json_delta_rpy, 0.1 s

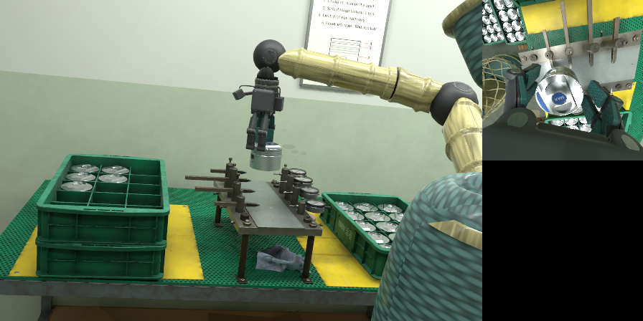R 729 -396 1092, -1 0 -100, 38 -93 0, 83. Camera -37 742 1368, 57 -79 -23, -79 -60 11

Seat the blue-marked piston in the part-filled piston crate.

{"arm": {"position": {"x": 10.3, "y": 20.2, "z": -0.8}, "rotation": {"roll": 0.0, "pitch": 0.2, "yaw": -1.1}, "grip": 0.66}}
